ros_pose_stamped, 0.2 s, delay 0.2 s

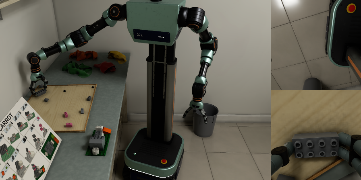R 390 -694 830, 1 0 -100, 97 -24 1, 59, tips 0 -38 145, 12 38 147, -12 38 147. L 66 299 639, 0 0 -100, 0 -100 0, 126, tips 0 75 145, 12 -74 147, -12 -74 147. Base. Camera 1565 486 1681, -81 -34 -49, -37 93 -2
right_pose: {position: {x: 0.3902, y: -0.6943, z: 0.8302}, orientation: {x: 0.787, y: 0.616, z: 0.005, w: 0.004}}
right_gripper: {position: 0.0586}
right_thumb: {thumb_x: 0.0000, thumb_y: -0.0379, thumb_z: 0.1454}
right_index: {index_x: 0.0115, index_y: 0.0379, index_z: 0.1468}
right_middle: {middle_x: -0.0115, middle_y: 0.0379, middle_z: 0.1466}
left_pose: {position: {x: 0.0659, y: 0.2994, z: 0.6388}, orientation: {x: 1.000, y: -0.002, z: -0.002, w: 0.000}}
left_gripper: {position: 0.1261}
left_thumb: {thumb_x: 0.0000, thumb_y: 0.0751, thumb_z: 0.1454}
left_index: {index_x: 0.0115, index_y: -0.0741, index_z: 0.1465}
left_middle: {middle_x: -0.0115, middle_y: -0.0741, middle_z: 0.1465}
base: {forward: 0.0000, left: 0.0000, turn_left: 0.000}

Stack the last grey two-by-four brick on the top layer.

right_pose: {position: {x: 0.3974, y: -0.6791, z: 0.8592}, orientation: {x: 0.765, y: 0.644, z: 0.005, w: 0.003}}
right_gripper: {position: 0.0427}
right_thumb: {thumb_x: 0.0000, thumb_y: -0.0081, thumb_z: 0.1371}
right_index: {index_x: 0.0115, index_y: 0.0147, index_z: 0.1417}
right_middle: {middle_x: -0.0115, middle_y: 0.0148, middle_z: 0.1415}
left_pose: {position: {x: 0.0658, y: 0.2996, z: 0.6387}, orientation: {x: 1.000, y: -0.001, z: -0.002, w: 0.000}}
base: {forward: 0.0000, left: -0.0002, turn_left: 0.000}
